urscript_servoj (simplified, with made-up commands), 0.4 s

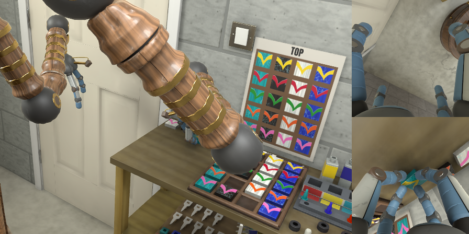R joints 47 45 -92 100 32 -81 42, 705 -117 830, 34 6 -94, 92 17 35, 30, tips 0 -25 179, 27 1 180, 0 25 178, -27 2 180. L joints -40 24 79 113 -26 -116 41, 519 435 854, 0 0 -100, 0 -100 0, 195, tips 0 110 179, 110 0 179, 0 -110 179, -110 0 179. Torso joints 422. Base. Camera -280 -710 1461, 73 52 -44, 61 -78 10
right: servoj([0.8132, 0.7875, -1.6022, 1.7517, 0.5529, -1.4085, 0.7344])
right: rq_move(216)
right: set_thumb([0.000, -0.025, 0.179])
right: set_index([0.027, 0.001, 0.180])
right: set_middle([0.000, 0.025, 0.178])
right: set_ring([-0.027, 0.002, 0.180])
left: servoj([-0.7004, 0.4121, 1.3734, 1.9756, -0.4494, -2.0181, 0.7091])
left: rq_move(0)
left: set_thumb([0.000, 0.110, 0.179])
left: set_index([0.110, 0.000, 0.179])
left: set_middle([0.000, -0.110, 0.179])
left: set_ring([-0.110, 0.000, 0.179])
set_torso([0.422])
set_base([0.000, 0.000, 0.0000])

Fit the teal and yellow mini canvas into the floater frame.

right: servoj([0.7370, 0.8220, -1.5364, 1.6828, 0.6508, -1.4724, 0.7163])
right: rq_move(192)
right: set_thumb([0.000, -0.034, 0.179])
right: set_index([0.034, -0.001, 0.178])
right: set_middle([0.000, 0.033, 0.178])
right: set_ring([-0.034, -0.001, 0.178])
set_base([0.000, 0.000, 0.0001])
